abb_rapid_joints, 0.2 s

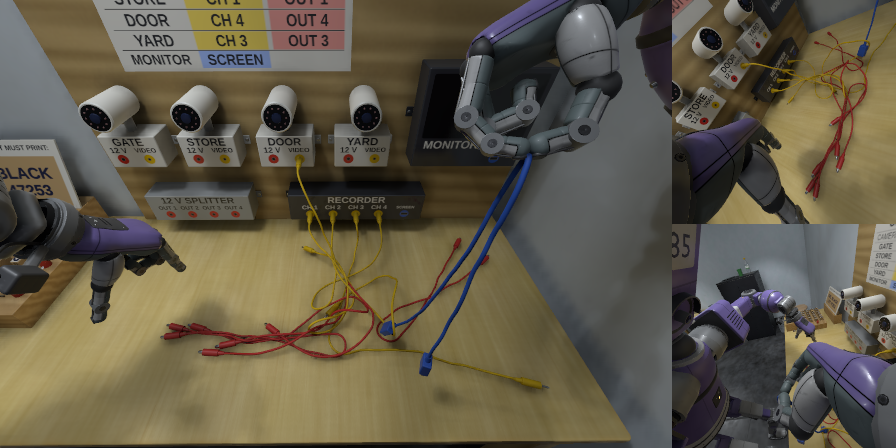R joints 106 42 -38 99 134 -108 21, 346 -128 416, -70 6 -71, 25 95 -17, 0, tips 18 38 107, 19 51 108, 7 45 62, -10 43 56. L joints -47 97 71 129 75 -61 16, 420 280 169, -8 19 -98, -84 52 17, 71, tips 15 13 123, 15 -104 124, 6 -43 74, -10 -40 66. Torso joints 410. Base. Head 0 43. Camera 177 0 516, 74 0 -68, 0 -100 0
T_ROB_R: MoveAbsJ [105.6,41.6,-38.1,98.9,133.8,-107.9,21.4], vmax, fine, tool0;
T_ROB_R: g_MoveTo 0.0;
T_ROB_R: Set_thumb [17.8,38.2,106.8];
T_ROB_R: Set_index [19.1,50.9,108.5];
T_ROB_R: Set_middle [6.5,44.9,62.4];
T_ROB_R: Set_ring [-9.9,43.0,55.6];
T_ROB_L: MoveAbsJ [-46.8,97.4,70.9,129.5,75.3,-61.0,16.0], vmax, fine, tool0;
T_ROB_L: g_MoveTo 71.3;
T_ROB_L: Set_thumb [15.5,12.7,122.8];
T_ROB_L: Set_index [15.1,-103.7,124.4];
T_ROB_L: Set_middle [6.3,-43.4,74.1];
T_ROB_L: Set_ring [-10.1,-40.3,66.1];
Set_torso [409.9];
Set_base [0.0,0.0,0.0];
Set_head [-0.1,42.5];

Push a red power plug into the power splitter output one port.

T_ROB_R: MoveAbsJ [105.4,41.6,-38.2,98.9,133.7,-107.8,21.3], vmax, fine, tool0;
T_ROB_R: Set_thumb [17.9,44.8,102.8];
T_ROB_R: Set_index [20.4,44.0,103.6];
T_ROB_R: Set_ring [-9.9,42.7,55.2];
T_ROB_L: MoveAbsJ [-44.5,92.8,69.7,128.4,75.1,-63.2,14.7], vmax, fine, tool0;
T_ROB_L: g_MoveTo 71.1;
T_ROB_L: Set_thumb [15.4,12.7,122.8];
T_ROB_L: Set_index [14.9,-105.8,124.2];
T_ROB_L: Set_middle [6.3,-43.6,73.7];
T_ROB_L: Set_ring [-10.2,-40.5,65.3];
Set_torso [411.0];
